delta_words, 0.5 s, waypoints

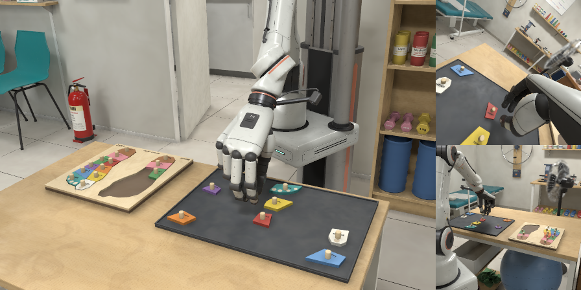R 61 512 887, -1 100 0, -53 -1 -85, 16, tips 21 48 176, 33 85 178, 9 85 178, -14 57 94, -30 55 84. Camera 588, -2 40 91, 100 4 0

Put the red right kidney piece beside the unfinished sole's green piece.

R right 22 down 18 near 19 ccw 1 tipright 1 open 1t500500500i500500500m500500500r500500500l500501499
